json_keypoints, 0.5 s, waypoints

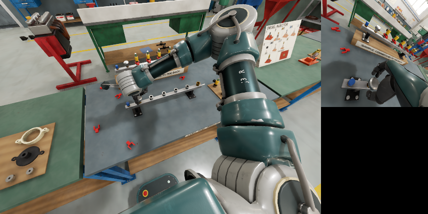R 530 -62 107, 1 0 -100, 92 -39 0, 46, tips 15 15 124, 23 76 126, 6 76 125, -10 42 61, -21 40 55. Base. Camera 122 -30 552, 55 -22 -80, -37 -93 0
{"arm": {"points": [529.7, -62.8, 226.7, 499.9, -49.6, 106.6, 560.9, -75.2, 106.8], "thumb": [15.1, 14.9, 124.4], "index": [23.4, 76.0, 125.6], "middle": [5.8, 76.3, 125.1], "ring": [-10.2, 41.7, 60.9], "little": [-21.4, 39.9, 55.4]}, "base": [0.0, 0.0, 0.000]}

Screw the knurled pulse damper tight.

{"arm": {"points": [528.7, -58.4, 225.8, 500.1, -76.0, 106.2, 553.9, -39.9, 105.5], "thumb": [15.1, 16.2, 124.4], "index": [23.4, 76.4, 125.5], "middle": [5.8, 76.7, 125.1], "ring": [-10.2, 40.6, 65.5], "little": [-20.8, 39.0, 59.9]}, "base": [-0.1, 0.1, 0.000]}
